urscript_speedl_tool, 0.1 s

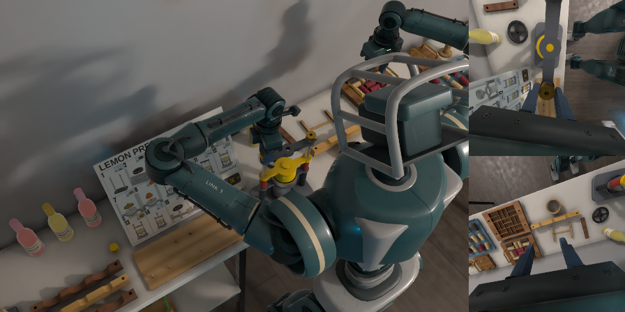R 417 990 1023, 0 100 0, -89 0 -46, 50. L 77 1040 755, 0 100 -1, 30 -1 -95, 29. Base. Camera 1321, -1 81 58, 100 1 0

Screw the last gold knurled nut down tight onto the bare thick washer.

speedl(in_tool([0.000, 0.000, 0.000, 0.00, 0.00, 0.00]), a=5) # right
rq_move(139) # right
speedl(in_tool([0.000, 0.000, 0.000, 0.00, -0.01, 1.80]), a=5) # left
rq_move(213) # left
set_base([0.000, 0.000, 0.00])
